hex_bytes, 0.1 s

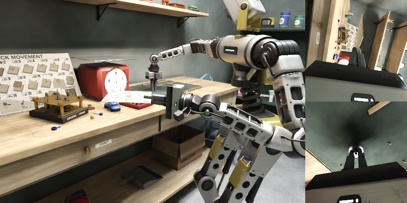R 18 341 1533, 0 100 0, 82 0 57, 12. L -10 202 752, -93 0 36, 0 -100 0, 1. Base. Camera 370, 1 27 96, 100 -3 0

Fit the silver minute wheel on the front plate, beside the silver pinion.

8018007A7800800800FFF800800800800800800FFF800800800
